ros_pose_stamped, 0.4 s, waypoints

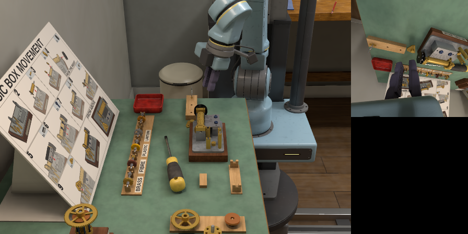R 417 -150 105, 6 -24 -97, 87 49 -6, 13. Base. Camera 1441 -172 641, -85 -6 -52, -5 100 -4
pose: {position: {x: 0.4174, y: -0.1497, z: 0.1045}, orientation: {x: 0.499, y: 0.858, z: -0.088, w: 0.087}}
gripper: {position: 0.0126}
base: {forward: 0.0000, left: 0.0000, turn_left: 0.000}

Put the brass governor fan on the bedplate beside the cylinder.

pose: {position: {x: 0.3924, y: -0.1509, z: 0.1045}, orientation: {x: 0.136, y: 0.974, z: -0.165, w: 0.069}}
base: {forward: 0.0000, left: -0.0003, turn_left: 0.000}
